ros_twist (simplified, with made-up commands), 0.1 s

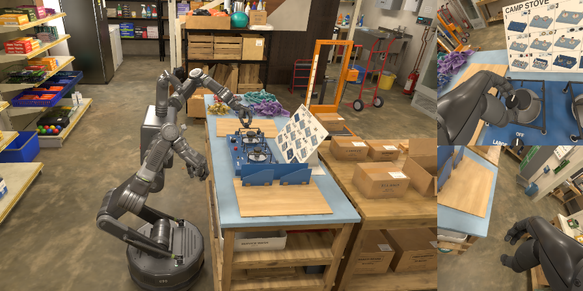R 203 -464 243, 0 0 -100, 94 -34 0, 26, tips 15 26 125, 24 67 125, 6 68 125, -10 40 66, -21 39 60. L 516 177 177, 19 -29 -94, -85 -53 -1, 24, tips 14 -29 124, 24 -67 125, 6 -68 125, -10 -43 56, -22 -41 51. Base. Camera 185 -1485 962, 9 87 -49, 100 -8 3

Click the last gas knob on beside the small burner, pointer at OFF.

right_twist: {linear: {x: 0.002, y: -0.005, z: -0.002}, angular: {x: 0.00, y: 0.00, z: 0.00}}
right_gripper: {position: 0.026}
right_thumb: {thumb_x: 0.000, thumb_y: 0.000, thumb_z: 0.000}
right_index: {index_x: 0.000, index_y: 0.000, index_z: 0.000}
right_middle: {middle_x: 0.000, middle_y: 0.000, middle_z: 0.000}
right_ring: {ring_x: 0.000, ring_y: 0.000, ring_z: 0.000}
right_little: {little_x: 0.000, little_y: 0.000, little_z: 0.000}
left_twist: {linear: {x: -0.106, y: -0.238, z: 0.018}, angular: {x: -0.02, y: -0.08, z: 0.40}}
left_gripper: {position: 0.009}
left_thumb: {thumb_x: 0.000, thumb_y: 0.000, thumb_z: 0.000}
left_index: {index_x: 0.000, index_y: 0.000, index_z: 0.000}
left_middle: {middle_x: 0.000, middle_y: 0.000, middle_z: 0.000}
left_ring: {ring_x: 0.000, ring_y: 0.000, ring_z: 0.000}
left_little: {little_x: 0.000, little_y: 0.000, little_z: 0.000}
cmd_vel: {linear: {x: 0.000, y: 0.000}, angular: {z: 0.00}}
